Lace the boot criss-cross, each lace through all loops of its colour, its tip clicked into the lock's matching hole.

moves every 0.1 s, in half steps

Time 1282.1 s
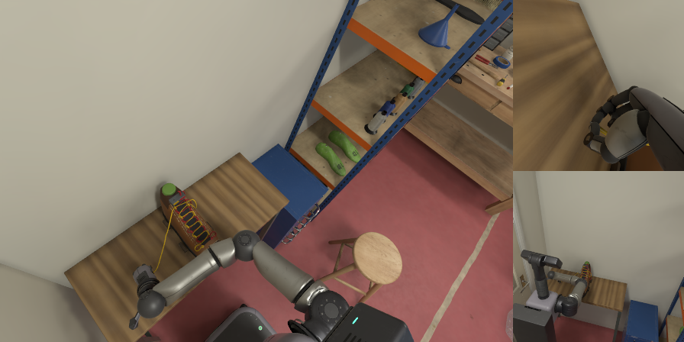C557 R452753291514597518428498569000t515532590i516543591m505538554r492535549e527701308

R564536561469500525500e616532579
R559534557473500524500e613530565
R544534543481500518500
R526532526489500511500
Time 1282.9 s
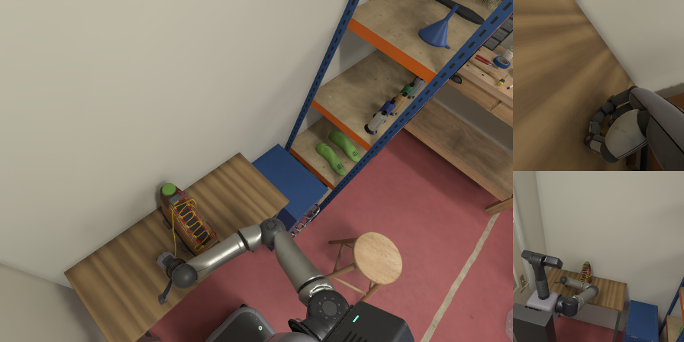C557 R462762300500600500427500569000t515532590i516543591m505538554r492535549e546707320

hold
Rt501503499i500497499r500501500
Rt500501500i500499500r500501500
Rt500499500i500501500r500499500
Rt500498500i500502500r500499500
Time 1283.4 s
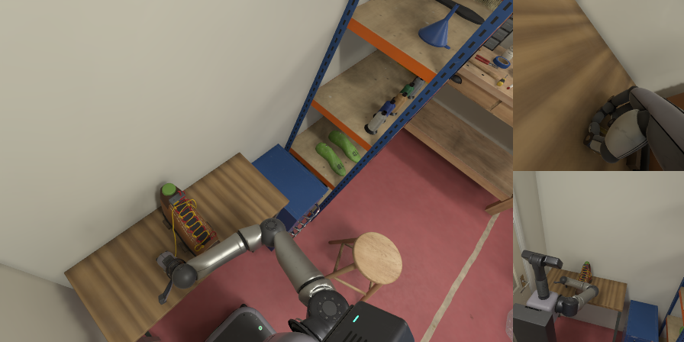C557 R462762300500600500428500569000t515532591i516544592m505538554r492535549e546707319

Rt500496500i500504500
Rt500495500i499507500m500499502r500500502
Rt500497500m500500505r500499504
Rm500500505r500499505
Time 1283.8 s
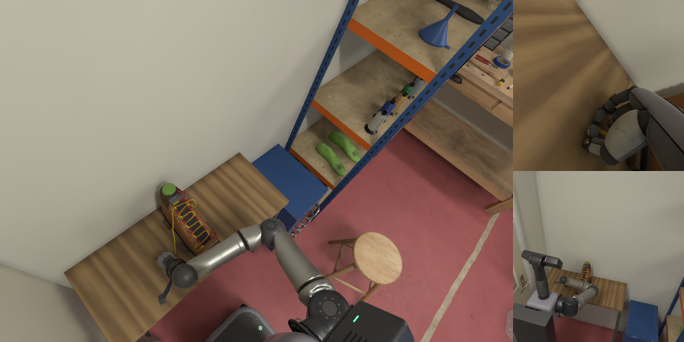C557 R462762300500600500428500569004t515527590i516550592m505537556r492534550e546707320

Rm500500505r500500504
Rm500499504r500500503
hold
hold
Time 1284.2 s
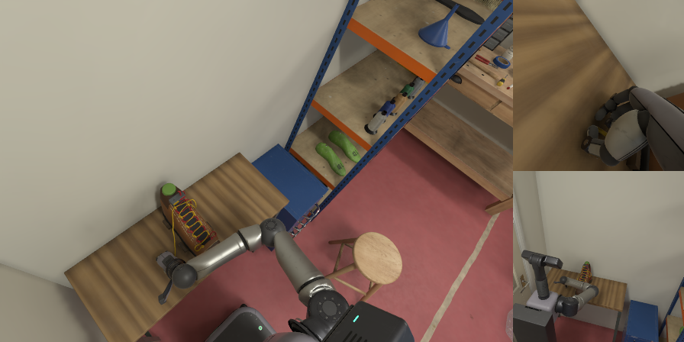C557 R462762300500600500428500569004t515527590i515551592m505536562r492534555e546707319

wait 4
R500498500
R505490505
R511482511
R520480520
R527484524
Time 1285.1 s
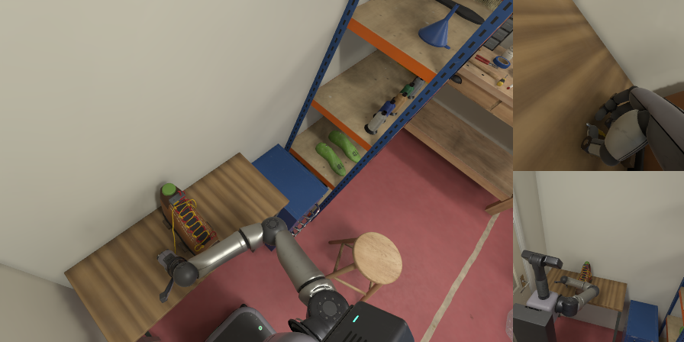C557 R463760302500600500428500569004t515527590i515551592m505536562r492534555e547706321

R521490520
R513494512
hold
R502498501
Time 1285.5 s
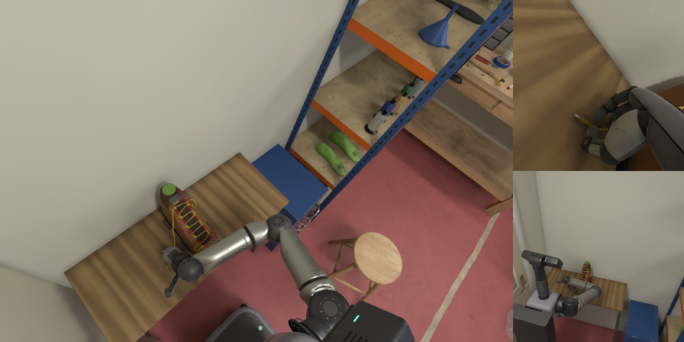C557 R466759305500600500427500569004t515527590i515551592m505536562r492534555e550705322

hold
hold
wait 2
R498502499500490500500
R498504501500478500500
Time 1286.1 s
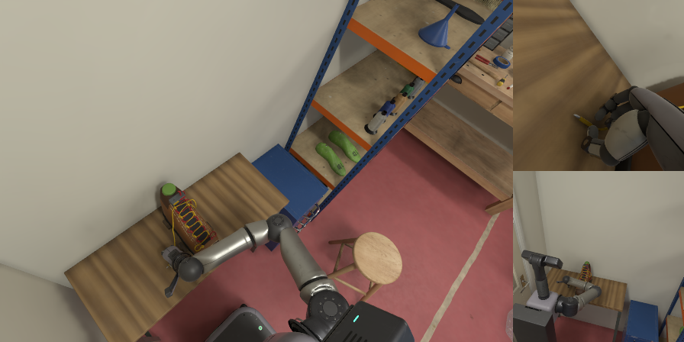C557 R466759305500600500427500568004t515527590i515551592m505536562r492534555e551704323

R497508503500464500500e523498508
R495512505500454500500e525498509
R495516503500462500500
R498518501500474500500
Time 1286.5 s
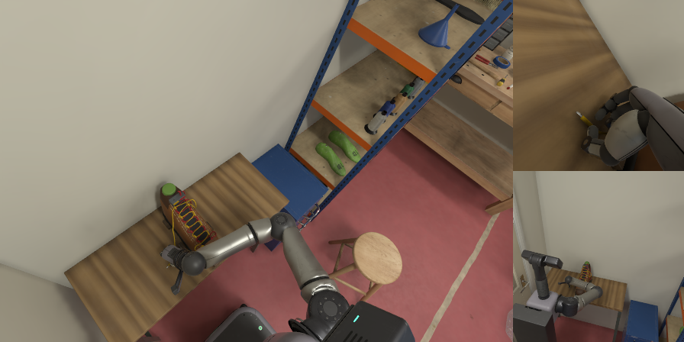C557 R465761306500600500415500553004t515527590i515551592m505536562r492534555e554704324

R499514498
R501508498
hold
hold
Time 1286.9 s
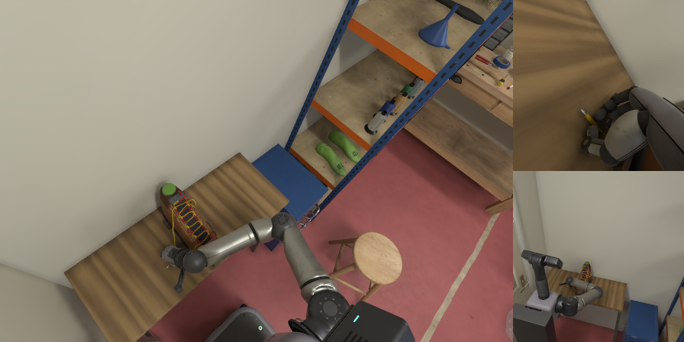C557 R465762306500600500412500548004t515527590i515551592m505536562r492534555e554704324

Ri499501500
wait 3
R500500500
hold
hold
Rt500505500i500496500
hold
Ri501496500
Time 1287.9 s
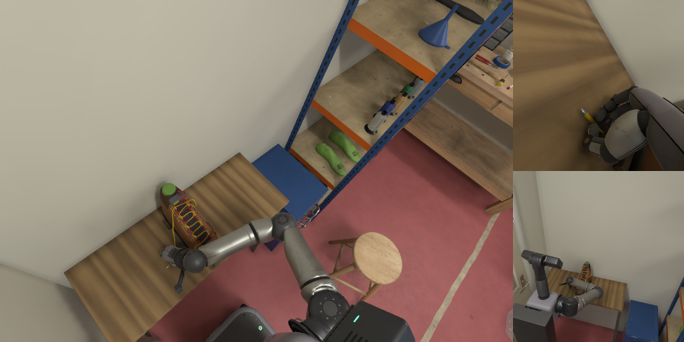C557 R465763306500600500412500548000t515530591i515549591m505536562r492534555e555704324

Rt500503500i501496501
Ri501496501
Rt500503500i500496500
Rt500501499i500498499
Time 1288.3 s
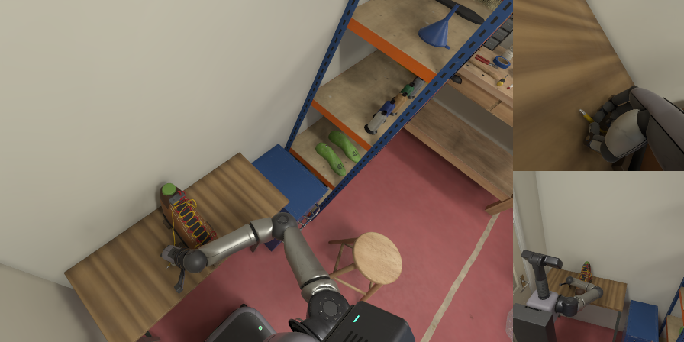C557 R465762306500600500412500548000t515532591i516546592m505536562r492534555e555704324

R501502498t500504497i500496497m500500498r500500498
Rm500500497
Rt501504498r500500497
Ri501496498m500500497
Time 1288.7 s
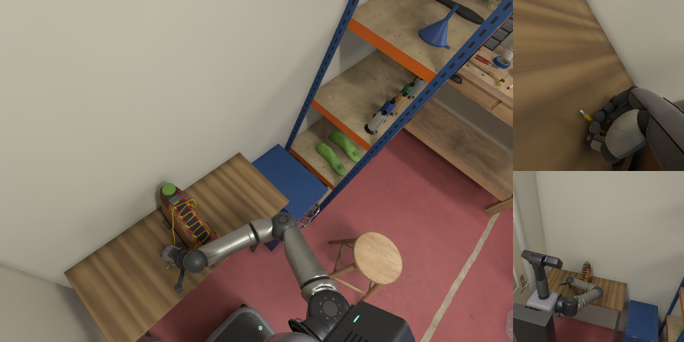C557 R465763306500600500412500548000t514532590i516545591m506536559r492534553e555704324

Rm500500497r500500498
Rr500500498
Rm500500497r500500498
hold
R499490498m500501498r500501498
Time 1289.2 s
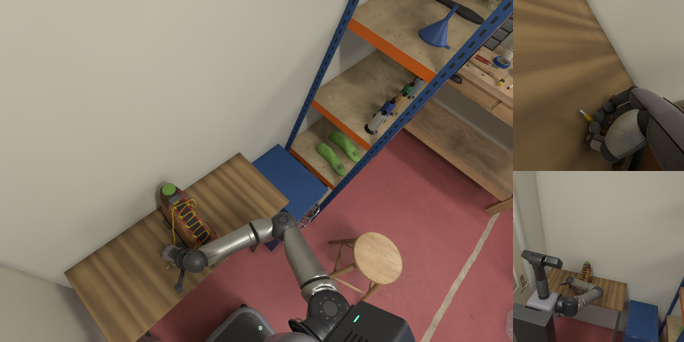C557 R465763306500600500412500548000t515532590i516545591m506536555r492534550e555704324

R499468498
R497432495502498501500
R493388486503498503500e495454511
R487358465507494504500e481444507
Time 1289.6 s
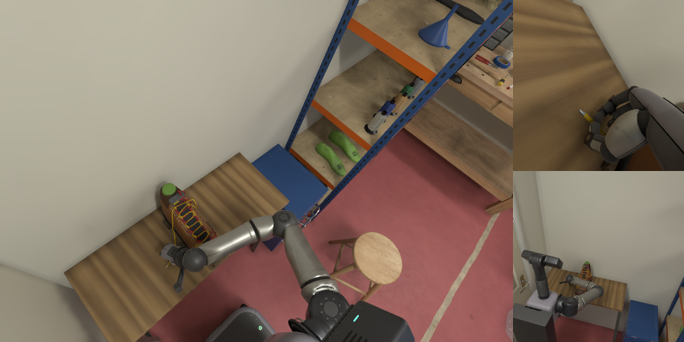C557 R465755306500600500412500547000t515532590i516545591m506537554r492535549e554701325

R475342437514488508500e463438500
R465338414520484511500e442430491
R459340398523480514500e425428478
R457342389525480515500e419424470
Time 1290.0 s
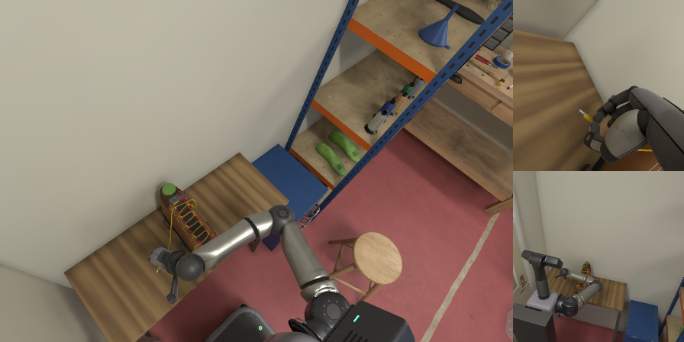C557 R460731296494599508409491541000t515532590i516545591m506537554r492535549e548691324

R456342387525480515500e414424458
R456344385527478516500e416420451
R456342387527478516500e419414441
R455346389527478516500e423412432
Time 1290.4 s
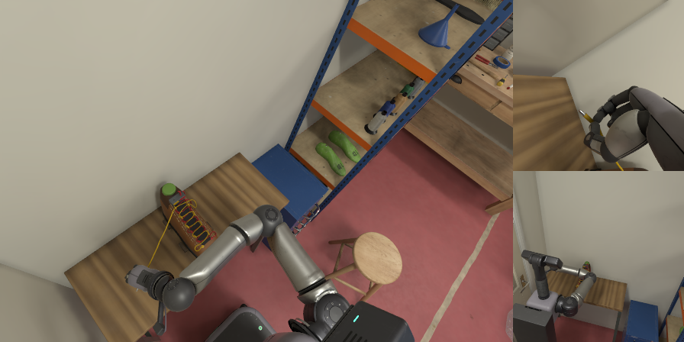C557 R453707279484597520407479529000t515532590i516545591m506537554r492535549e535679318

R459352392525480515500
R464370403521482514500
R471398422516486510500
R481430447511490507500
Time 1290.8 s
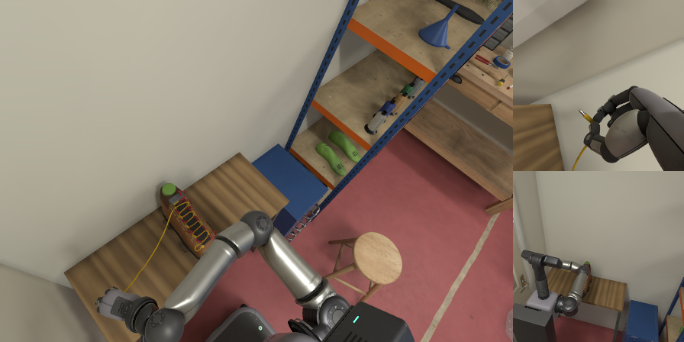C557 R447686264475592530406470516000t515532590i516545591m506537554r492535549e525666307

hold
R495482488503498503500
R499492496
hold
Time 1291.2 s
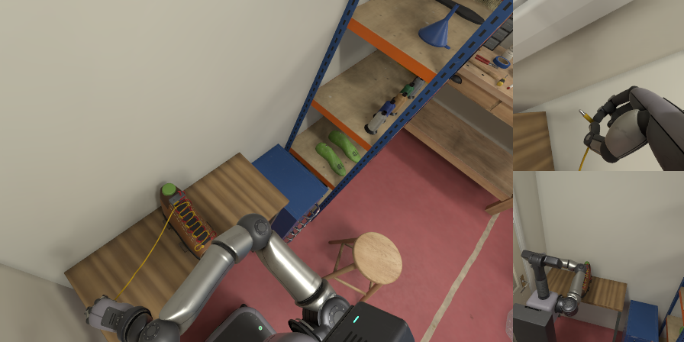C557 R445682261473591532406468513000t515532590i516545591m506537554r492535549e524663304

R501498498
hold
hold
hold
